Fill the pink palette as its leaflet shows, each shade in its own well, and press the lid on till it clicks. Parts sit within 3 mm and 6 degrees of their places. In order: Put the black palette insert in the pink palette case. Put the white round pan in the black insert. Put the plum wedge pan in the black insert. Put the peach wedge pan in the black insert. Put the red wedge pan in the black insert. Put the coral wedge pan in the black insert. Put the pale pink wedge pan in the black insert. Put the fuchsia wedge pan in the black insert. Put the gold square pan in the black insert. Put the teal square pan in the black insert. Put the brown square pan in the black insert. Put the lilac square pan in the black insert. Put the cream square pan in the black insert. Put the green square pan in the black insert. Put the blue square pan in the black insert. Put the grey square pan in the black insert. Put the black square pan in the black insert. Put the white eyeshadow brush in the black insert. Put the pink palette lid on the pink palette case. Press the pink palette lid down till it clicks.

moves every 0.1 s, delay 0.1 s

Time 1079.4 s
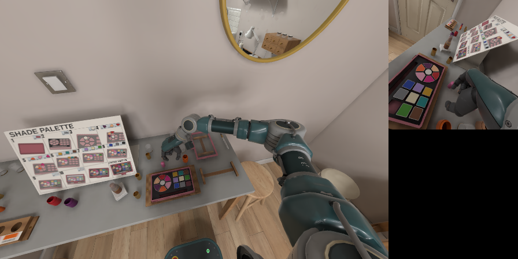C546 R475641336503599488400501491020t515522624i515571625m507544574r490540566l479539559e573579315

R470499559508508501500e459500511
R473501555507508501500e458502509
R480508546506506501500e463505505
R487514536505504501500
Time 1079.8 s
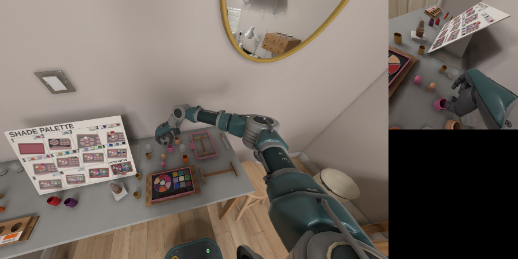C546 R463642362500600497400500502020t515522624i515571625m507544574r490540566l479539559e553579320

R493520521504503501500
R497522508
R500516500
hold
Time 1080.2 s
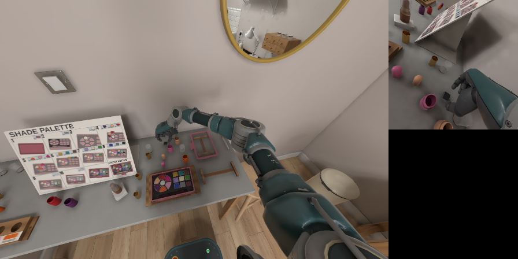C546 R461649368499600500400499505020t515522624i515571625m507544574r490540566l479539559e548583320

hold
hold
R499501499500501499500
R499503499
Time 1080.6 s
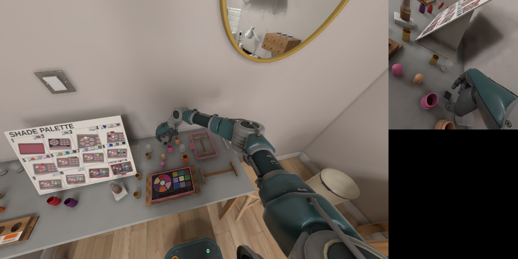C546 R461650368499600500400499505020t515522624i515571625m507544574r490540566l479539559e547584319

R498505499
R499505499
R499505499
R499504499
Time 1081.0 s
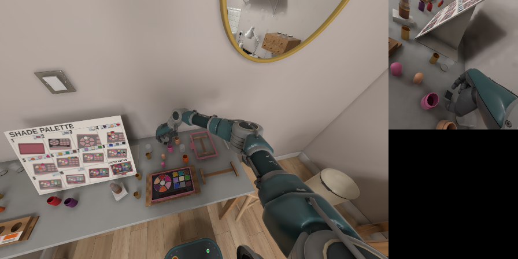C546 R461652368500600500400500506020t515522624i515571625m507544574r490540566l479539559e546584319

R499505498
R500504499
R500505499
R500505499
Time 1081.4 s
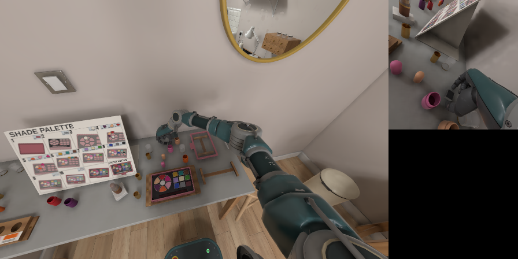C546 R461654369500600500400500505020t515522624i515571625m507544574r490540566l479539559e546586319

R499505498
hold
R500499499
R500499499
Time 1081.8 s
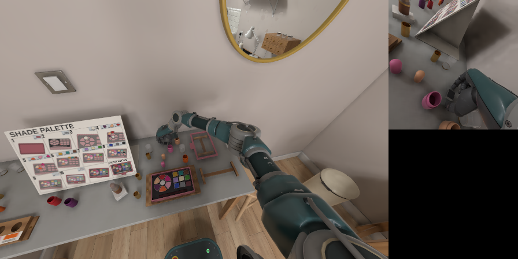C546 R461655369500600500400500505021t514522624i515571625m507544574r490540566l479539559e545586319

Rt501501500
hold
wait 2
Rt500505500i500495500
R499499498
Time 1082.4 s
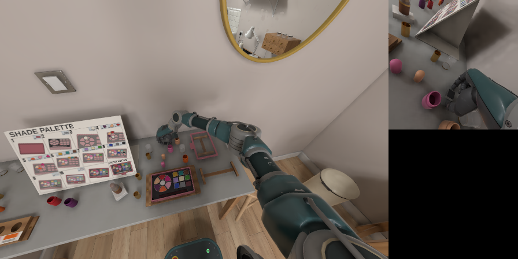C546 R461655369500600500400500505019t515523624i515571625m507544574r490540566l479539559e545586319

Ri500494500
Rt500504500i501494500
Rt500504500i501494500
Ri501494500
